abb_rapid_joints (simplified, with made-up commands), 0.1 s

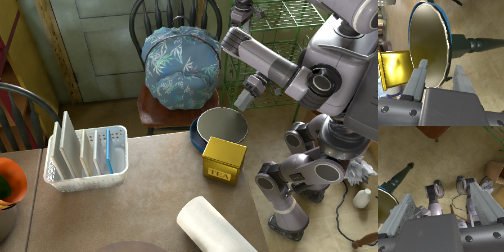R joints 102 0 -80 70 -82 103 -109, 448 27 992, 0 0 -100, 0 -100 0, 94. L joints 106 4 -131 120 94 -102 99, 310 218 820, 15 80 -58, -11 -57 -82, 44. Torso joints 286. Camera -113 1125 1823, 40 -53 -75, -80 -60 -1
T_ROB_R: MoveAbsJ [101.9,0.1,-80.1,69.7,-82.0,103.3,-108.5], v10, fine, tool0;
T_ROB_R: g_MoveTo 94.0;
T_ROB_L: MoveAbsJ [105.7,3.7,-130.9,119.7,94.2,-102.1,98.6], v10, fine, tool0;
T_ROB_L: g_MoveTo 44.1;
Set_torso [286.3];

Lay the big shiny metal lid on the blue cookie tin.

T_ROB_L: MoveAbsJ [106.0,4.1,-130.6,120.5,94.5,-102.1,99.1], v40, fine, tool0;
